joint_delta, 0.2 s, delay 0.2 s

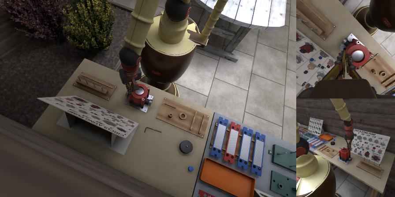R joints 9 1 37 111 0 31 126, 454 -64 957, 0 0 -100, -71 70 0, 1. Torso joints 260. Base. Camera 827 124 1756, -41 -9 -91, -39 92 8

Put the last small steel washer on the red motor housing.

R500508506497500488500499 B500500500
